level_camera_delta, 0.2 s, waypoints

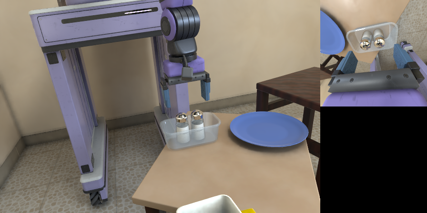R 41 243 599, 0 100 0, -98 0 -18, 94. Camera 377, -5 40 92, 99 12 0

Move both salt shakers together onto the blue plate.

R501502501
